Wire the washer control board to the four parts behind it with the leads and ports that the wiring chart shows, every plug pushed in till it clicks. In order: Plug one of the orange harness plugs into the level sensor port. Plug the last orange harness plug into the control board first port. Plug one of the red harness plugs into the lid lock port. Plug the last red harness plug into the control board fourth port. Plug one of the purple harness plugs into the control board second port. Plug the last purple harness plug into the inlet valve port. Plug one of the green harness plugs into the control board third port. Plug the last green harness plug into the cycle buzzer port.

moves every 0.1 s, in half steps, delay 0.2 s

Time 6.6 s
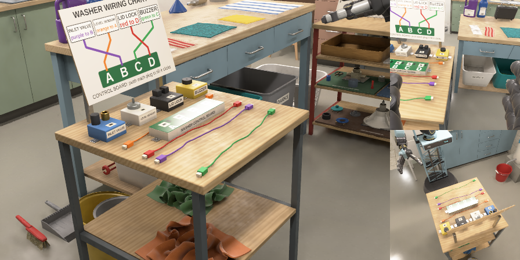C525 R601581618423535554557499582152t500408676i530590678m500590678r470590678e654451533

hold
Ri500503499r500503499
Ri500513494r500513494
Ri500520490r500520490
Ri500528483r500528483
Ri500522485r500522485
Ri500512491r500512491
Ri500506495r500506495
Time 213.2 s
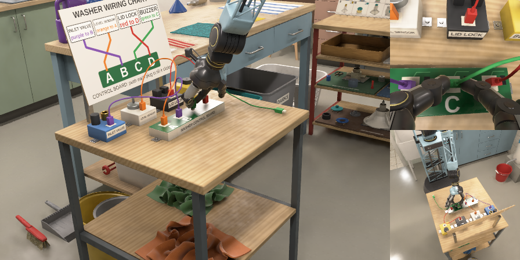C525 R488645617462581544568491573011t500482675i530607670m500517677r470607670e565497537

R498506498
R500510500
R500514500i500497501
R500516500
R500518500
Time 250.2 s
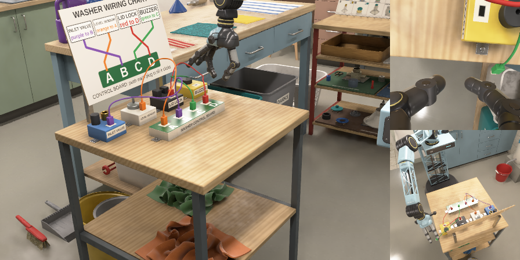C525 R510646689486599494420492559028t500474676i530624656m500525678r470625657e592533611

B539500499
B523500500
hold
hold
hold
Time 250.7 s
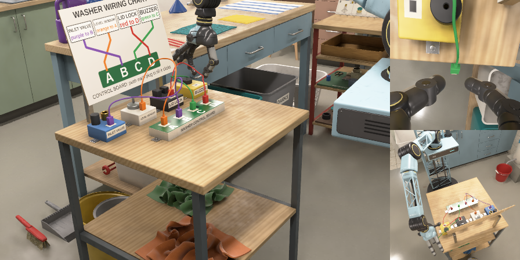C525 R493647701486599493420493559028t500474676i530624656m500525678r470625657e573533624

hold
R498514502496500501500
R498526504491502505500
R496540503
R494542499
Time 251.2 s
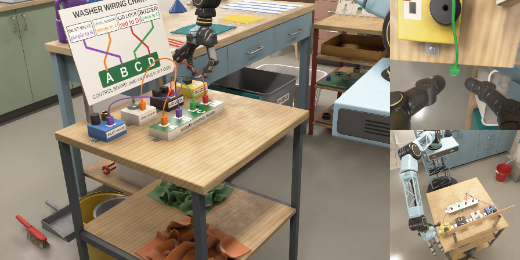C525 R493648700485599492420493560028t500474676i530624656m500525678r470625657e573534624

R491536493
R493534493500500500500
R497526496
R496516498
R496508498
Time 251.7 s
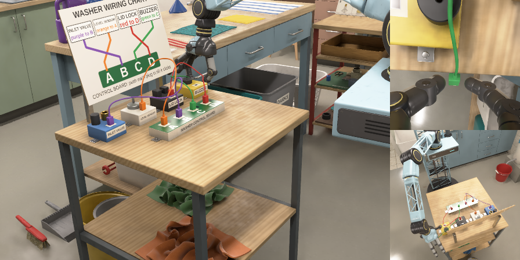C525 R492658700484598489421494560028t500474676i530624656m500525678r470625657e571543626

hold
hold
R500498498
hold
Rt500501500m500498500
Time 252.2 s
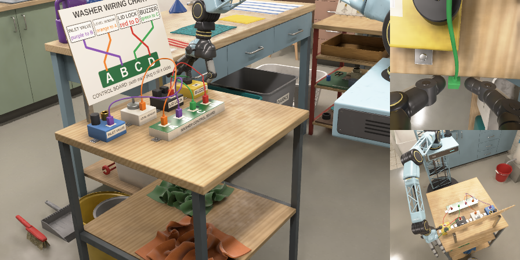C525 R491659700484598489421493560028t500474676i530624656m500525678r470625657e571544626

Rt500505500m500495500
R502498500m500495500
Rm500494500
Rt500505500m500494500
Rm500494500
Rt500499500m500499499
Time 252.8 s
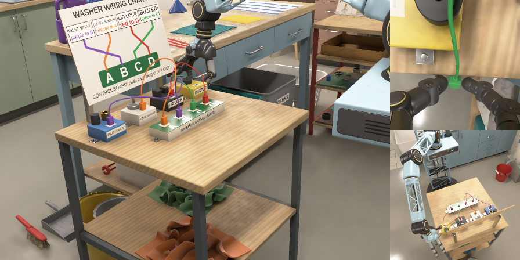C525 R491659699484598490421493560019t500478676i530624656m500520678r470625657e571544626

Rt500502499i500499501m500495498r500498502
Rt500505498i500497503m500490496r500493506
Rt500507497i500493506m500490496
Ri500492506m500490496r500492506
R500496500t500507498i500492506r500492506
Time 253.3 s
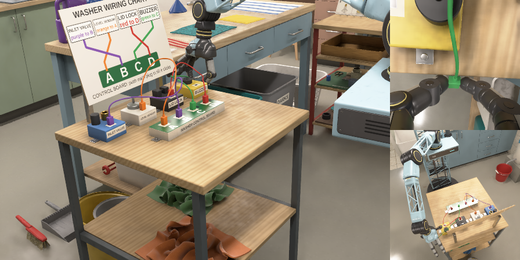C525 R491659699484598489421493560014t500479676i530624657m500516678r470623659e571544626

R502494500i500492506r500492506
R502488500i500492505r500492505
R502484502i500492505r500492505
R500476502i500492505r500492505
R500474500i500493504r500492505
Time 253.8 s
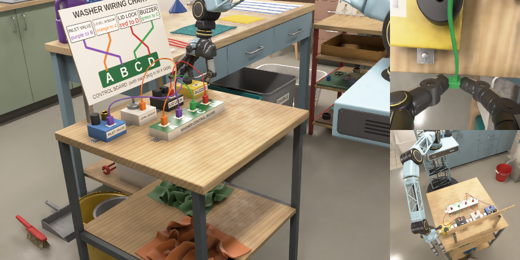C525 R492658699484598489421493560013t500480676i530612667m500516678r470611668e571543626

R500480498i500493504r500492505
Ri500493504r500494503
R500500500498500500500
Ri500494503
Rr500498501
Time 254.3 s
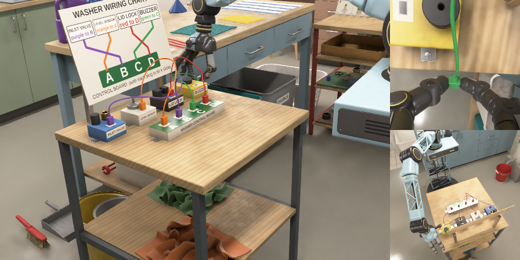C525 R492653700484598490421493560013t500480676i530601673m500516678r470599675e572540626

R500498498500502500500t500508497i500498501m500488495r500499500
R504484497499510504500t500513495i500502500m500480492r500501499
R509468493499520510500t500516494i500501500m500477490r500500499
R513460490498534518500i500499500r500499500
R512464485497544522500t500516494i500498501m500477490
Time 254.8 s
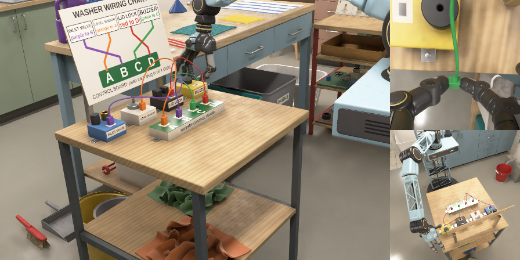C525 R492653699483598489422493563013t500480675i530596675m500516678r470596676e572539626

R512470483495548524500m500476489r500499501
R513474479495548524500i500499500r500499501
R513478477495550524500
R511480477495550524500
R509484475497548524500
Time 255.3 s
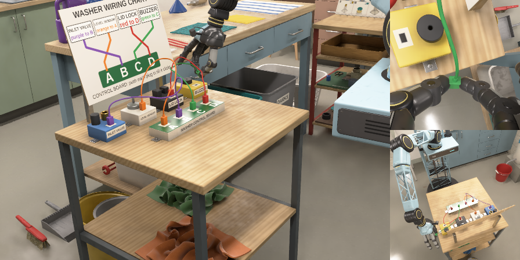C525 R494644696463593497452484586012t500481675i530595676m500516678r470596676e587521624

R509486475497548526500
R508490471495548526500
R508490471495548524500
R504494470497548524500
R502494468497548524500
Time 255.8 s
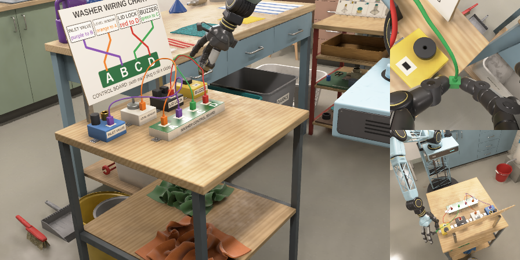C525 R496640690446583514498482598012t500481675i530595676m500516678r470595676e599509620

R502498466495548524500
R499498464495548524500
R491500459497546522500e520506505
R489500458497542520500e507510507
R482502455498528514500e495508505
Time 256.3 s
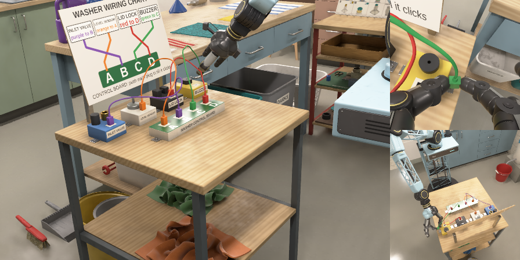C525 R497639683441574533538489592012t500481675i530595676m500516678r470595676e608505619

R481502457499514508500
R482504467
R485502476
R490500487
R493500489
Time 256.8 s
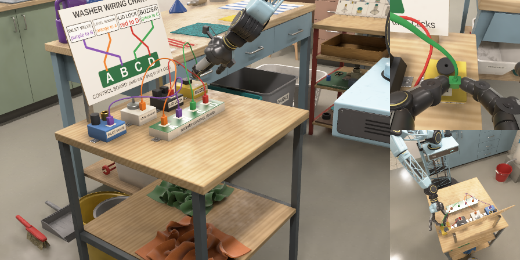C525 R494639672443567547562497578012t500481675i530595676m500516678r470595676e608506620

hold
hold
hold
R501504496502502500500
R501508492502506500500
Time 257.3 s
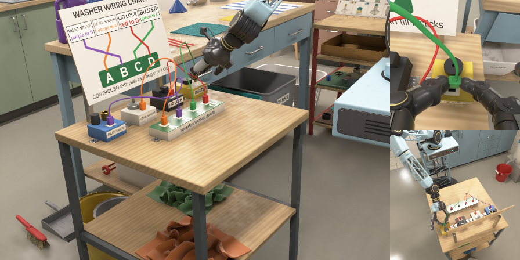C525 R492639670443567547562497579012t500481675i530595676m500516678r470595676e606506620

R499510492
R498510498
R500508500
R500506500
R500504500
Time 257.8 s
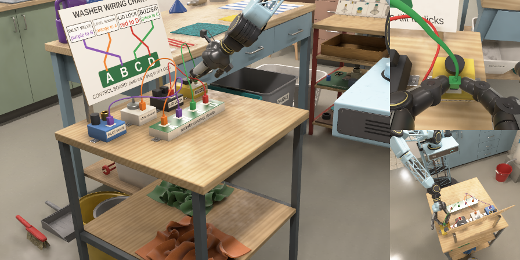C525 R492641669444567549564497577012t500481675i530595676m500516678r470595676e605507621

R500506500
hold
hold
hold
R500502500t500521490m500467482
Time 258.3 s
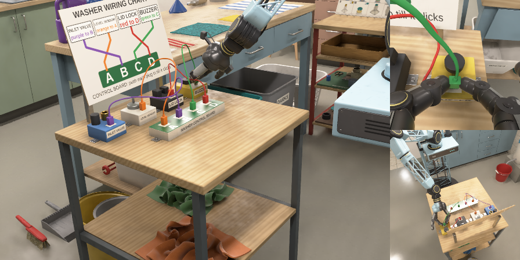C525 R492642669444567549564497577012t500481675i530595676m500516678r470595676e605509621

R500506500t500523490m500465481
R500508500t500523489m500464480
R500510500
R498510500
R498512502
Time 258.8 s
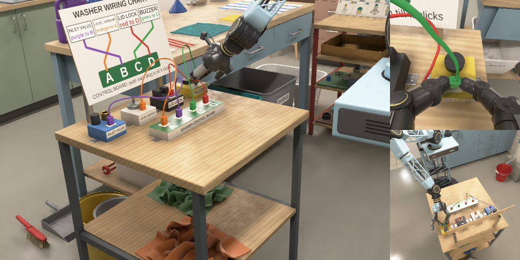C525 R492643669444567549564497577011t500481675i530595676m500516678r470595676e605509622

R498514502
R498516500
R498518500
R498516502
hold
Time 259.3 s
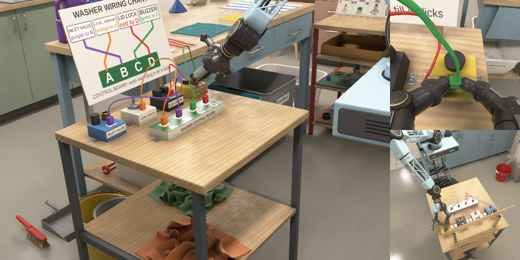C525 R492645669444567549564497577011t500482675i530595676m500516678r470595676e605511623

R498514502
R498510502
R500504502
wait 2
Rt500522490m500465481
Rt500514494i500508497m500475488r500508496
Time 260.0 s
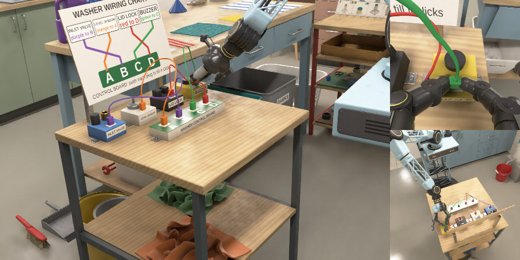C525 R492645669444567549564496577011t500482675i530595676m500516677r470595676e605511623

Rt500500499i500516491m500495497r500519490
Rt500490501i500522487m500510500r500522486
Rt500489501m500512501r500520486
Rt500489501i500513491m500513501r500511490
Rt500493501i500509492m500506501r500510492
R500500498m500501500r500505496
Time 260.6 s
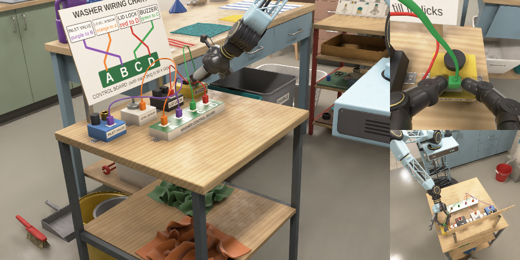C525 R492645669444567549564497577024t500475675i530615664m500522677r470615665e605511623

Rr500505496
R505496495
R511490491i500501500
R520480484t500499500i500500501
R529472480t500501500i500500501r500502498
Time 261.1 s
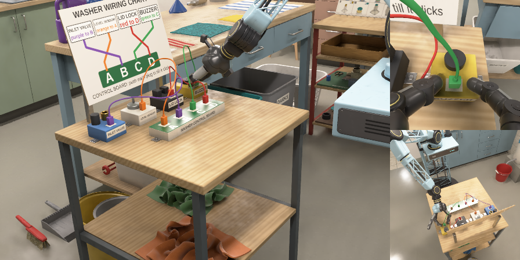C525 R492645669444567549564497577035t500469676i530624657m500528678r470624658e605511623

R546460474
R560444471
R566428470t500501500i500501499
R564418474
R561414478
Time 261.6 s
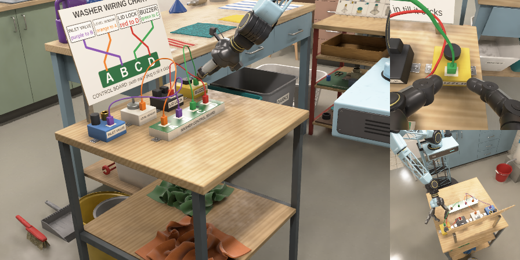C525 R502636663444567549564496577035t500469676i530624658m500528678r470623659e613501618

R557412479
R546422484
R534440488
R517468496
R506488499
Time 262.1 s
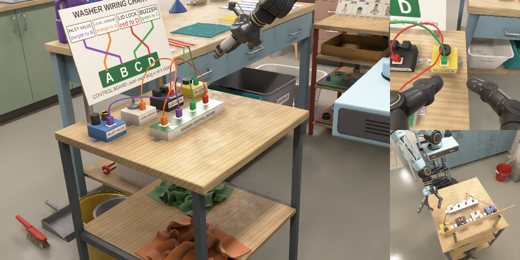C525 R517615658444567550564496577034t500470676i530623658m500528678r470623659e627481600

hold
R498500500
hold
hold
hold
